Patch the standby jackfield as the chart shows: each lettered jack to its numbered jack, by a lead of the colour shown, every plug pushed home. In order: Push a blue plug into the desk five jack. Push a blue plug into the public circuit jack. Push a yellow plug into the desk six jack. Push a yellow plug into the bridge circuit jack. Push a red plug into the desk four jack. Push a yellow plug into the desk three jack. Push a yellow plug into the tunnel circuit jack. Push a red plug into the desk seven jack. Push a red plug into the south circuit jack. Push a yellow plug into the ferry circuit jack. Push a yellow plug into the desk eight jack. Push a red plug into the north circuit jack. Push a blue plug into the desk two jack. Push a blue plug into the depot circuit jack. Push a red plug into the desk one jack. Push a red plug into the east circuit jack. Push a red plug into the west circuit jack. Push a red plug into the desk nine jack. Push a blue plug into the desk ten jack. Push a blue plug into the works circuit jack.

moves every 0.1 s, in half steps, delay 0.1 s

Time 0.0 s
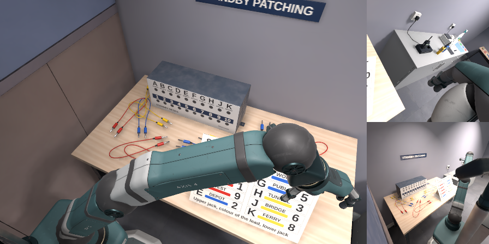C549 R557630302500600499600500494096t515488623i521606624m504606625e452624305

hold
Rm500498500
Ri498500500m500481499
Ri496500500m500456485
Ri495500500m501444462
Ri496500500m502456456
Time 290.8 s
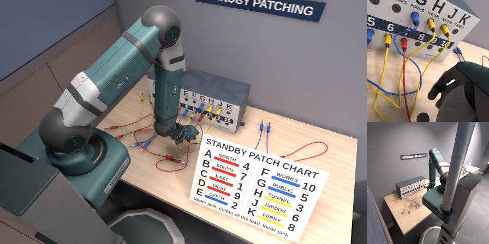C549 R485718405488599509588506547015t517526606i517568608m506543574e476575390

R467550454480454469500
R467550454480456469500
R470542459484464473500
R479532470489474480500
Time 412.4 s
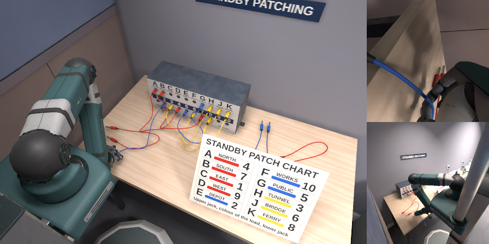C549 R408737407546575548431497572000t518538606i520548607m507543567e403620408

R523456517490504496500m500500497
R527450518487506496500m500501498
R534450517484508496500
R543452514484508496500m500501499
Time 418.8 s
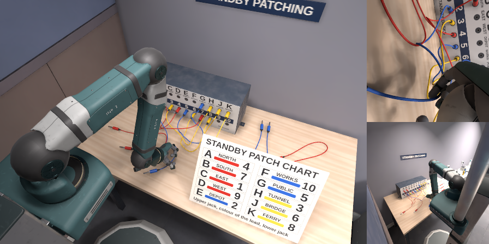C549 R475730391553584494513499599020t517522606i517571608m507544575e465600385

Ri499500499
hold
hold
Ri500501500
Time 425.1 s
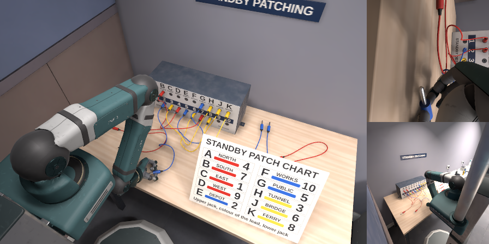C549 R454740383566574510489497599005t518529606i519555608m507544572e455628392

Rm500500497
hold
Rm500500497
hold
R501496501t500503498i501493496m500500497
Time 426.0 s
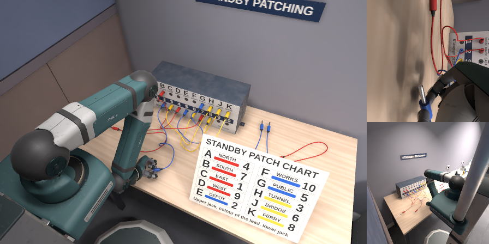C549 R454736384566574511488497599004t518531607i519556609m507544564e455624394

R492522537
R496532513500498503500m500500502
R499524501499508513500
R500512500499516524500
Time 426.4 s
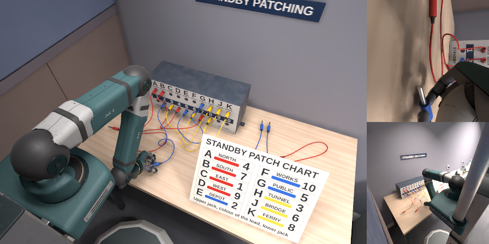C549 R452739391565575515482497598006t518529606i519555608m507545564e450623397

R501504501497522528500
R501502501497524531500
R500502500499526530500t500502499i501495498
R501502499500526528500t500503498i501494497m500500499
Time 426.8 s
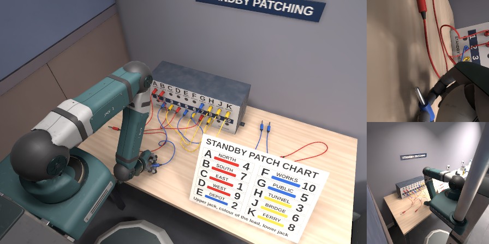C549 R452741391550586505497496600006t517529606i519555608m507545565e452617396

R501500499502528527500t500504498
R501500499503528525500t500504498m500500498
R503502500504530524500i502493496
R501502499506530525500t499501499i501495497m500501499
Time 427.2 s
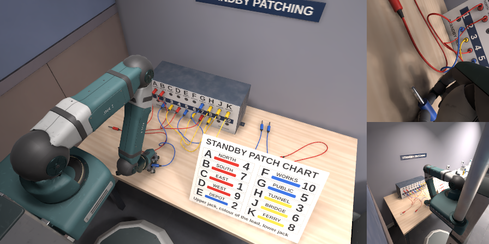C549 R451741391532595498518496598005t517530606i519555608m507545564e454612395

R501500499507530524500
R501500499510530521500
R501502499510530521500t500500499i500496498m500500501
R501502499510530521500
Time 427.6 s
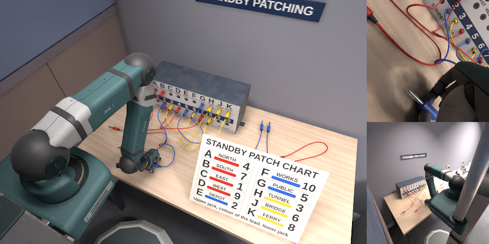C549 R451741391515599498541496591005t516530606i519555608m507545563e456610394

R500500500511530520500m500499502
R501500499513532518500
R501502499516532518500
R501502499517530517500
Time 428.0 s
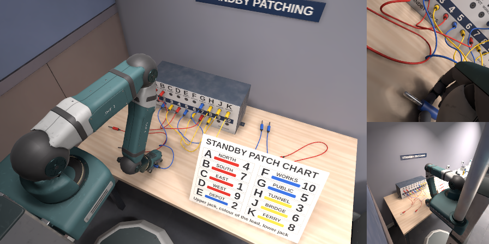C549 R451742391500600505561496579005t516529606i519555608m507544564e457610393

R501500499517530517500
R501500499517530517500
R500502497519530515500
R500502497520528514500
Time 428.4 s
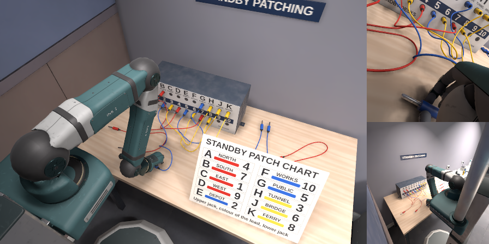C549 R450742391490598519578496562005t516529606i519555608m507544565e459613392

R500500500524528513500t501501500
R499502499524528513500
R501502499526526511500i501496498
R501502499527526510500
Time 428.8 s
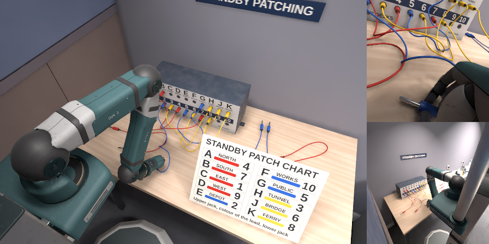C549 R450742391486592537590496544005t517529606i519555608m507544565e459619391

R499504499530524510500t500502499i501495498
R499504499530522510500m500500499
R499504499526518508500t500503498i501494497
R500504500520514506500t500504498i501493496m500501498
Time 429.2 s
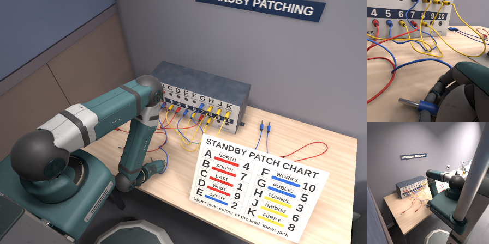C549 R450741392487581558596496526005t517530606i519555608m507544565e459628389

R500504500511508503500i501492496
hold
R500502500501500499500
hold
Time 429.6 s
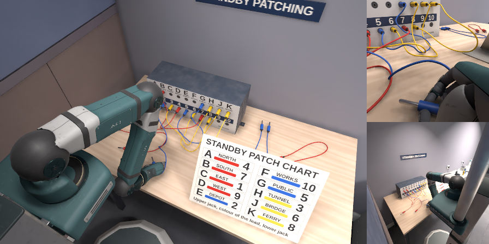C549 R450741392489574566598497520005t517531606i519555608m507545563e459632389

hold
Rt500506496i502490494
R500500500t501513493i503484489m500499501
R500482500t502518489i505479484
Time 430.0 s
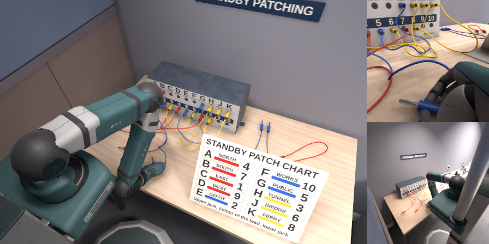C549 R450741392489574566598497520004t517531606i519555608m507545563e459632389

R501460501
R501444501t501514491i504481487m500501499
R501436501500500503500t500509494i503485491m500501498
R507432513499506513500t501508495i503486493
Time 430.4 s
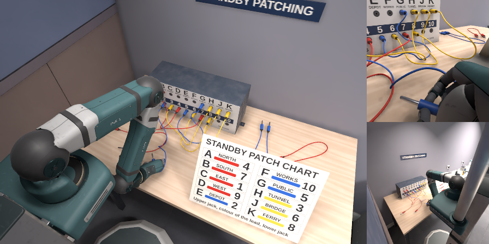C549 R450734392489574566598497520002t518533607i519555608m507545563e460626390

R513434524499514527500t501511493i503484491
R520444534497522540500t501509495i503486493
R524452541495530548500t501511493i504483490
R527456546493534550500t501513492i504481488m500500501
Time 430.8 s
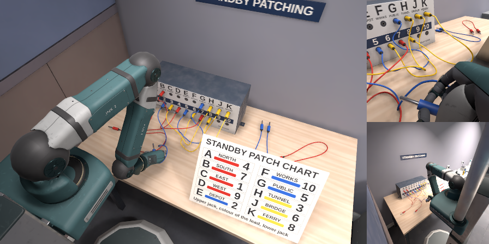C549 R453720397483572567598515510003t518533607i518556609m507545562e460603390

R527456546490536550500t501516490i505480486
R527456546488538547500t501518489i505478485
R530456549485540544500t502520487i506477482
R534462559485538538500t502521486i506476481
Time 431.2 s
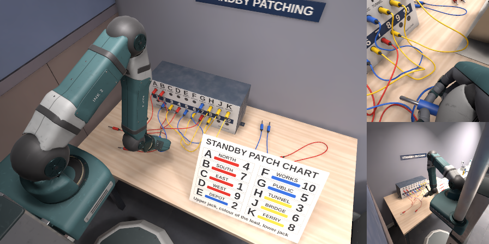C549 R458711407476568569586548482003t518533607i518555609m507545563e453576386

R542468572485534533500i506476482
R549484584489522520500
R552498593494508509500
R547508589
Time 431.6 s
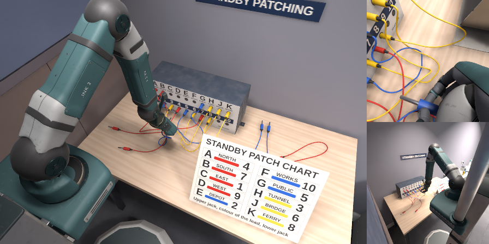C549 R466704422476569568565564459003t519533607i518555609m507545563e448565382

R543510582500500500500
R539512572
R534512562
R529512551500500500500
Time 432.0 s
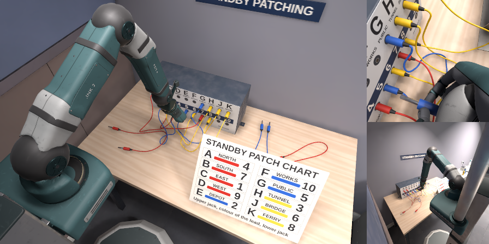C549 R476706440475569568564564458002t519533607i518556610m507545563e449572386

R523510542
R513506524
Rt501518488i505477483
Ri505478484
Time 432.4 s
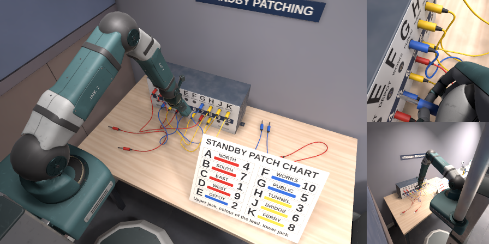C549 R480709449475569568564564458002t519533607i518556610m507545563e450577389

Rt500514491i504481487m500500499
Rt500509494i503484491
R503498503497498500500t500508494i503485491
R506496508496496501500
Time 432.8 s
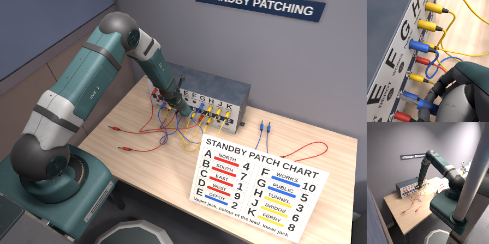C549 R480709449475569568564564458003t519533607i519556610m507545562e450577389

R507496510494496503500
R506496508493496501500
R503496506496496501500
R501500501
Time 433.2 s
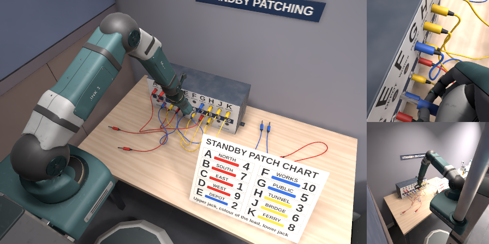C549 R481708451472571564564564457003t519533607i518556610m507545562e450578389

R503500506
R506500511
R506500511
R504500510
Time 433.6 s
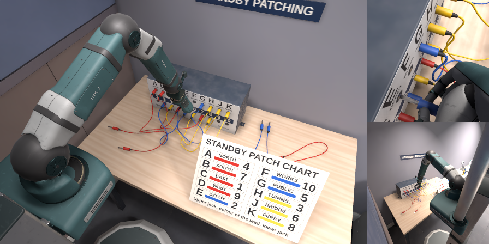C549 R482708452472572564565563457003t519533607i518556610m507545562e450578389

R504500507
hold
hold
Rt499510494i503484489m500500501
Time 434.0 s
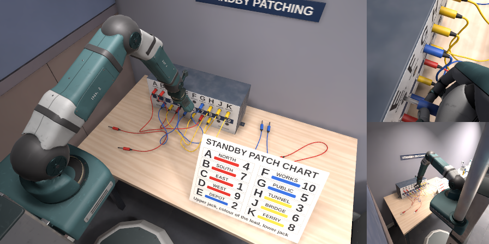C549 R483708454471572564565563457003t519533607i518556610m507545562e450579389

R501500501t499508495i503485490
R503500506501502499500
R504500510504502499500
R504498510504502499500
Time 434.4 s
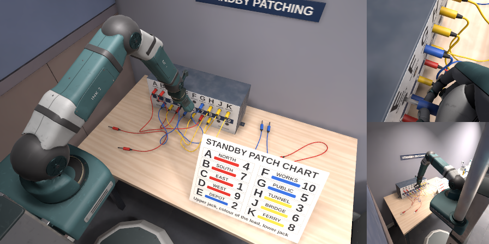C549 R483708454472571564564564457003t519533607i519556610m507545563e450580390

R506498511506502497500t500511494i503483489
R506498511506504497500t501513492i504481486
R504498513507504499500t501515491i504479485
R504498513506504497500t502517490i505477483
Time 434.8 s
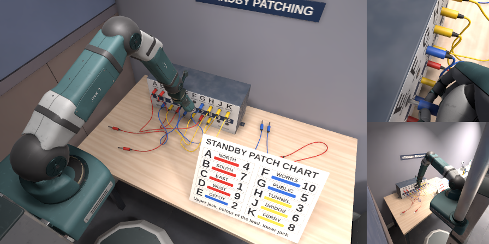C549 R484708455474569567564564458003t517533607i518556610m507545563e450580390

R504498510506502497500t503519488i506476481
R504498507506502497500t503520487i506475480
R504496510507504499500
R506496511508504497500
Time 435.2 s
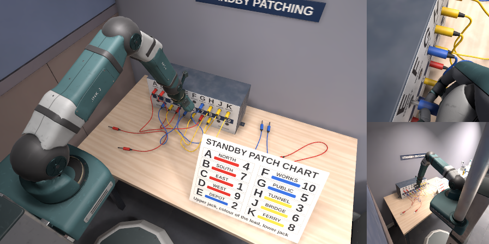C549 R484708457477567570564565459003t518533607i518556610m507545563e450581390

R507496513508504497500
R507496513507504499500
R507496513506502497500
R507496516506502497500
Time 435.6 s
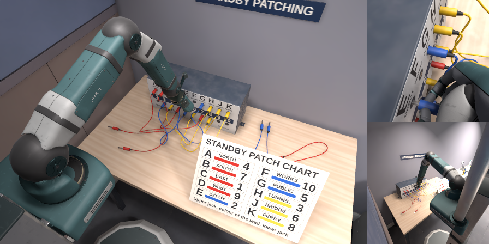C549 R484708457480564574564566460002t517533607i518556610m507545563e450581390

R509496517508504497500
R510496521508504497500
R511496523507502499500
R513494524507502499500
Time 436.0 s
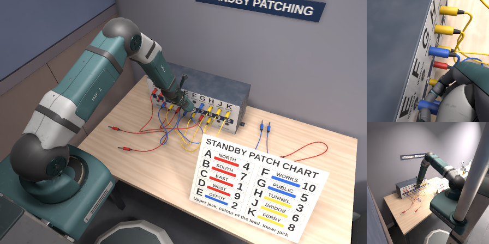C549 R485708459483561577564567462002t518533607i518556610m507545563e450582391

R513494524507504499500
hold
hold
R507494515t503515491i505480487
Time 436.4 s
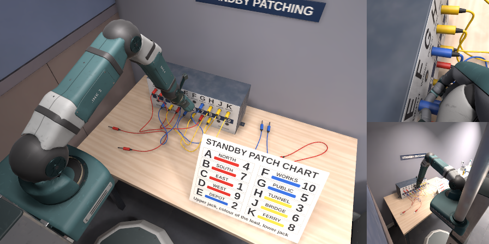C549 R486708460485558580563568462002t517534607i518556610m507546562e450583391

R504494510t501506497i502492496
R501494504t500499500i500501500
R499496499t500496500i500502500
Rt500494500i499503499
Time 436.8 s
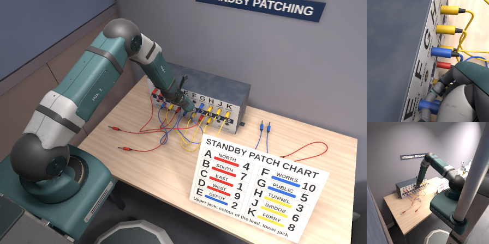C549 R486708460485558580563568463003t517533607i518558610m507545563e450582391

R501496496t499489499i498512497m500499505
R504486484500502500500t500494500i499512497m500498507
R508476469500504500500t500499500i499508498m500499508
R502468452500504500500i500501499m500499507
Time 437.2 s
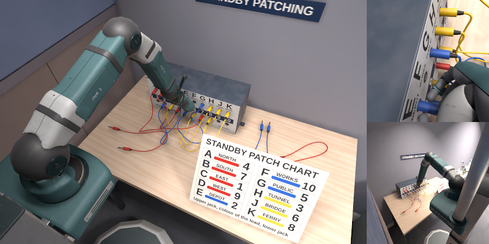C549 R486706459485558580563568463017t516524606i517568608m507544567e450580390

R494464441500504500500i500497500
R474468438499496496500
R451478444497486492500m500500501
R430494462494472489500
